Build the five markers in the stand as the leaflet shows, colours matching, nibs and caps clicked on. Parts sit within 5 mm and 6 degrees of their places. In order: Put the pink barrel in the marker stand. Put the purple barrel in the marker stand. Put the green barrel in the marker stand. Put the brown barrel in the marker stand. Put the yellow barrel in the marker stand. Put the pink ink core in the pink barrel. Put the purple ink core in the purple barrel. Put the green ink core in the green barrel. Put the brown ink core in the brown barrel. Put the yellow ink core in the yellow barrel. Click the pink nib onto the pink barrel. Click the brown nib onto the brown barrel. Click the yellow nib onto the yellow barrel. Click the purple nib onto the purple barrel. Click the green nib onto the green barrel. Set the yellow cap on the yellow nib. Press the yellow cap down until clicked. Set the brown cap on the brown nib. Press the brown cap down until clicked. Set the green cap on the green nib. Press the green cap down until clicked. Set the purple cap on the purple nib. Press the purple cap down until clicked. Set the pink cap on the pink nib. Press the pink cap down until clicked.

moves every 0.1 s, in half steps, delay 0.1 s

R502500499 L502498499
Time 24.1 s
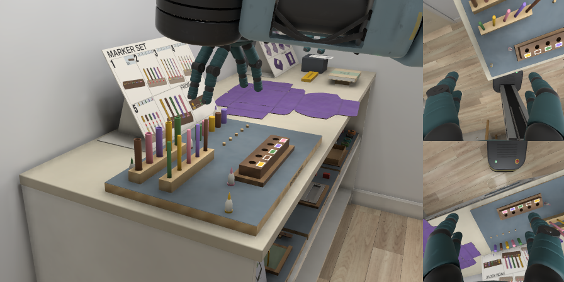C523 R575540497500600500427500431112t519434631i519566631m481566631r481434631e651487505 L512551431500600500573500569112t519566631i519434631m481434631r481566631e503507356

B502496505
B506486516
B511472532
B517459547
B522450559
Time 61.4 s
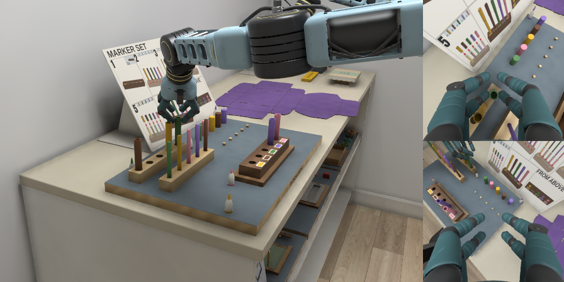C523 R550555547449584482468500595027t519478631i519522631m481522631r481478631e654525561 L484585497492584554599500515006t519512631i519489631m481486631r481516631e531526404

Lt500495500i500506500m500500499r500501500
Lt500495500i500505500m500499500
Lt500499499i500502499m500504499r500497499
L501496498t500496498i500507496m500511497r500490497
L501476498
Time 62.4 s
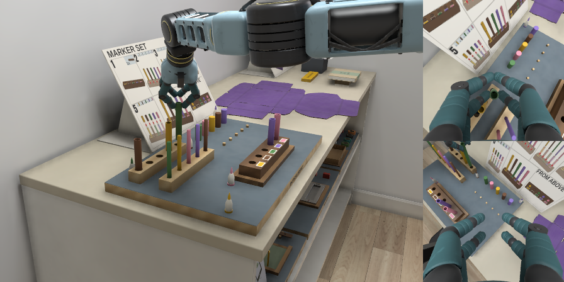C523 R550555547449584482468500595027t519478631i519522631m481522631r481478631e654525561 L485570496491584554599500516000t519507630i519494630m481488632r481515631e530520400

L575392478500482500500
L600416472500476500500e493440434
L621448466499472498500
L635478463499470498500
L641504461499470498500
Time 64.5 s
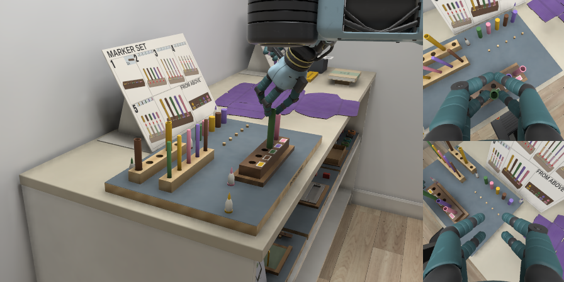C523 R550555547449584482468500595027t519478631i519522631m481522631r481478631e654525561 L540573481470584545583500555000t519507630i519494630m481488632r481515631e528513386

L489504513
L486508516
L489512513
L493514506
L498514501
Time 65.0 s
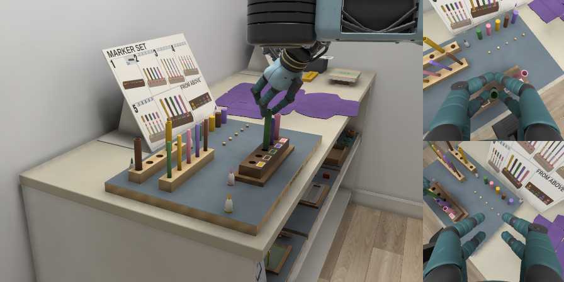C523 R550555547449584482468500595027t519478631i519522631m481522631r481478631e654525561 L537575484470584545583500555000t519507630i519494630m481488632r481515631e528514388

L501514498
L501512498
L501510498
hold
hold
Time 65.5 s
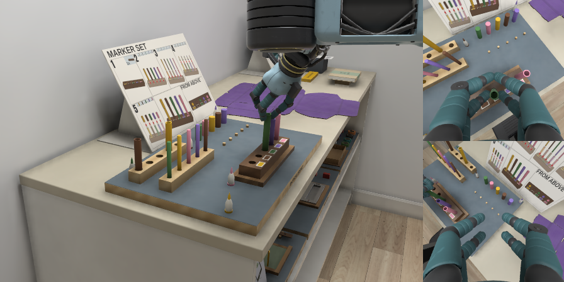C523 R550555547449584482468500595027t519478631i519522631m481522631r481478631e654525561 L537577484470584545583500555000t519507630i519494630m481488632r481515631e528515389

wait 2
L501510498
L501520498
L501530498
L501532498t500499500i500503499
L501526498
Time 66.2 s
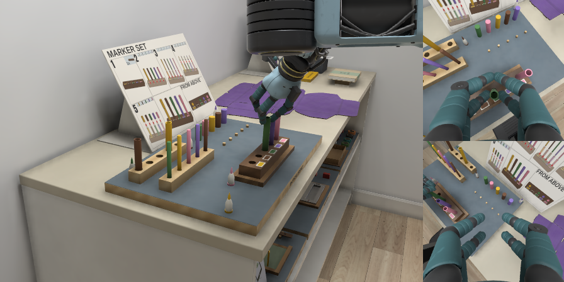C523 R550555547449584482468500595027t519478631i519522631m481522631r481478631e654525561 L537581484470584545583500555000t519507631i519494630m481488632r481515631e528517389

L501518498t500498499
L501510496i500504499
L501506496
hold
hold
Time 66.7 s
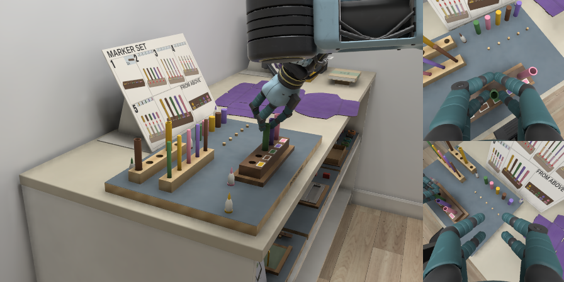C523 R550555547449584482468500595027t519478631i519522631m481522631r481478631e654525561 L537583484470584545583500555000t519507630i519494631m481488632r481515631e528519389

hold
Lt500500499i500502499m500505498r500495499
Lt500505501i500495500m500499499r500500499
Lt500511501i500487500m500494499r500504500
Lt500512501i500485501m500492500r500506500
Lm500492500
Li500494500m500495500
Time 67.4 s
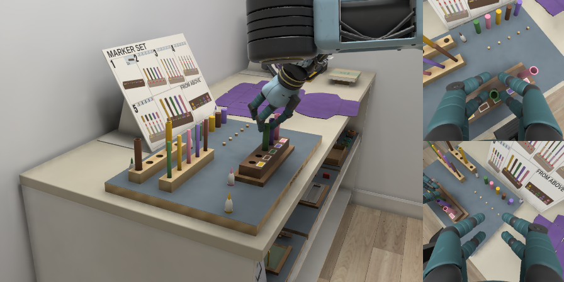C523 R550555547449584482468500595027t519478631i519522631m481522631r481478631e654525561 L537584484470584545583500555019t519518631i519483631m481482631r481519631e528519389

Lm500498500r500501500
hold
L499488496
L495468495
L474454488500502500500
L442450476500506500500
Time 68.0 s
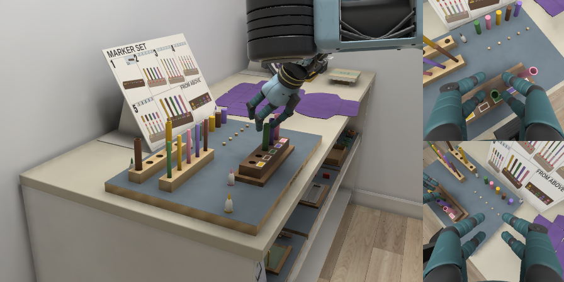C523 R550555547449584482468500595027t519478631i519522631m481522631r481478631e654525561 L537582484470584545583500555025t519521631i519479631m481479631r481521631e528517388

L410458464500510500500
L387466455500512500500
L373476451500514500500
L371482449500514500500e509484440
L368486448502514499500e510488450
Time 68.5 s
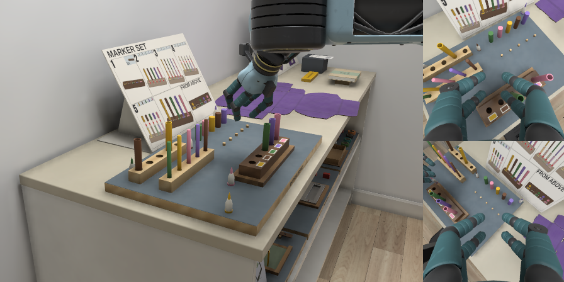C523 R550555547449584482468500595027t519478631i519522631m481522631r481478631e654525561 L519575478473584547587500549025t519521631i519479631m481479631r481521631e529513376

L368488448502514499500
L366492448501514502500
L366494448501514502500
L366496448501514502500
L368500448501514502500
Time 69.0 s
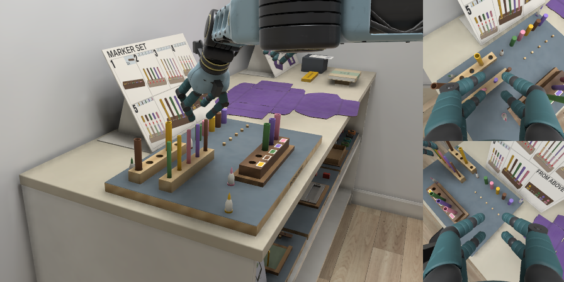C523 R550555547449584482468500595027t519478631i519522631m481522631r481478631e654524561 L493573469478584549591500541025t519521631i519479631m481479631r481521631e530513370

L375506448501514502500
L382510452501512502500
L400518458501510502500
L422524469
L449528478501504502500
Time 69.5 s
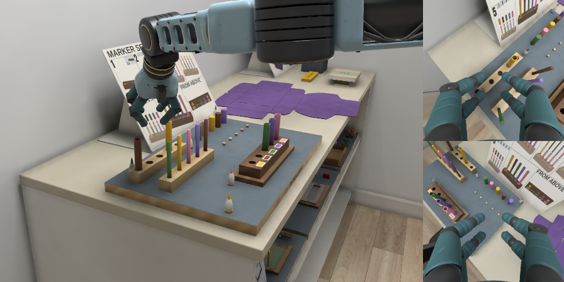C523 R550555547449584482468500595027t519478631i519522631m481522631r481478631e654524561 L470575460483584551594499533025t519521631i519479631m481479631r481521631e529517375

L472524487
L490516494
L497508497
hold
hold
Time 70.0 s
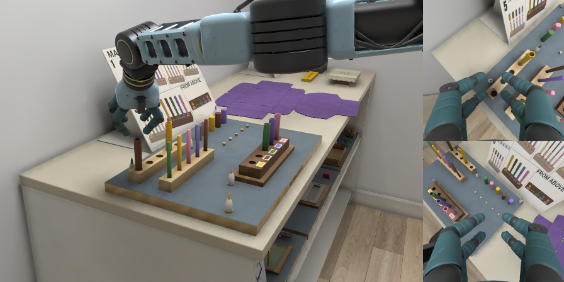C523 R550555547449584482468500595027t519478631i519522631m481522631r481478631e654524561 L465579459483584552595500532025t519521631i519479631m481479631r481521631e529519378

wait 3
L504498499
hold
L504498499
hold
hold
L504510499
L506522500
L506532500
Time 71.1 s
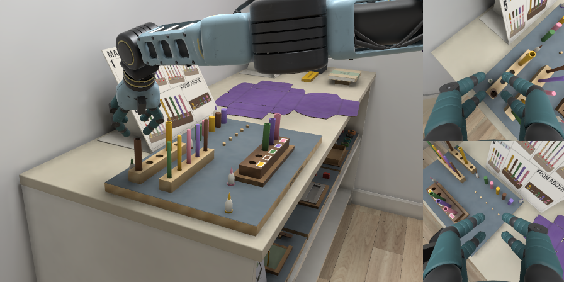C523 R550555547449584482468500595027t519478631i519522631m481522631r481478631e654524561 L465580459483584552595500532025t519521631i519479631m481479631r481521631e529520378

L504532499
L504524499
hold
hold
hold
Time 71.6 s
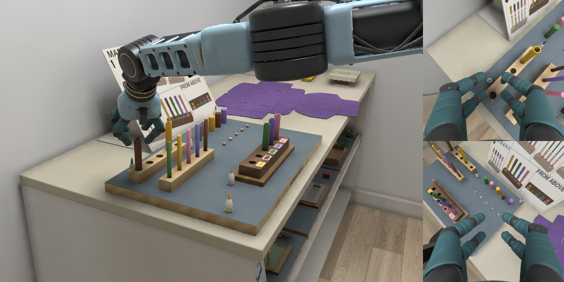C523 R550555547449584482468500595027t519478631i519522631m481522631r481478631e654524561 L465585459483584552595500532025t519521631i519479631m481479631r481521631e529522378

hold
Lt500494500i500505500m500505500r500495500
L501498498
Lt500494500i500505500m500505500r500495500
Lt500494500i500505500m500505500r500495500
Lt500494500i500505500m500505500r500495500
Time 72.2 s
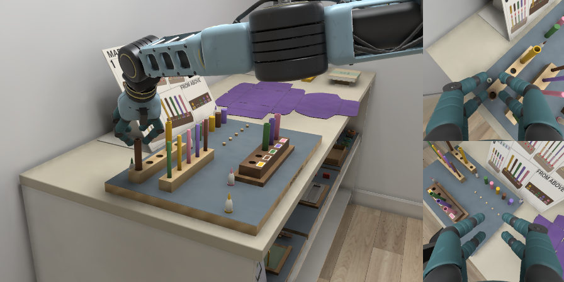C523 R550555547449584482468500595027t519478631i519522631m481522631r481478631e654524561 L465585459483584552595500532013t519514631i519484631m481484631r481516631e529522378

Lt500494500i500505500m500505500r500495500
Lt500494500i500505500m500501500r500500499
Lt500494500i500505500r500500499
Li500505500m500500499
Li500505500
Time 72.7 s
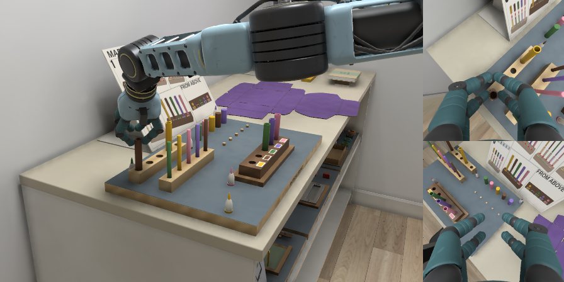C523 R550555547449584482468500595027t519478631i519522631m481522631r481478631e654524561 L465584459483584552595500532000t519505632i519491631m481485632r481515631e529522378

L502486499t500498499i500502499m500503499
L502462499t500496498i500505498m500507498r500495499
L504432499
L508400500t500496498m500506498
L521384503500498500500r500495498
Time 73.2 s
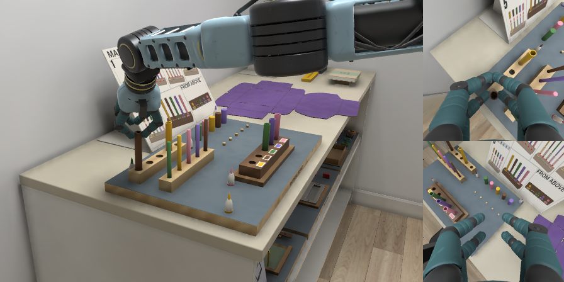C523 R550555547449584482468500595027t519478631i519522631m481522631r481478631e654524561 L466577459482584552595500532000t519504631i519492631m481487631r481515631e529519377

L541376506500496500500
L570386513500492500500
L596406518500490500500e513444455
L620432522499486498500i500505498e515456455
L635460525499486498500e516464459
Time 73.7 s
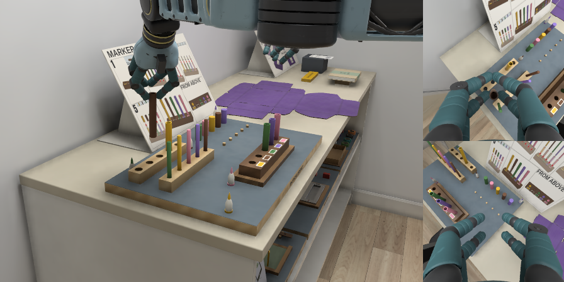C523 R550555547449584482468500595027t519478631i519522631m481522631r481478631e654524561 L480556462479584550593501538000t519504631i519492631m481487631r481515631e531508369

L641482527499484498500i500504498
L644500528499486498500
L646514528501486498500
L646526528501486498500t500497499
L643534526501484498500
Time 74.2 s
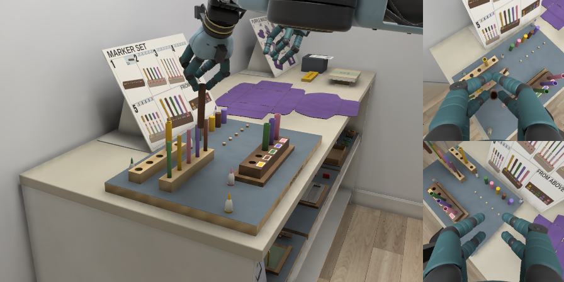C523 R550555547449584482468500595027t519478631i519522631m481522631r481478631e654525561 L504556466474584548589501546000t519504631i519491631m481487631r481515631e533505364

L641542527499486498500i500504498
L633548525499486498500e485506545
L622554524500488500500t500498498e483510554
L602554519502490499500e486514549
L578556515
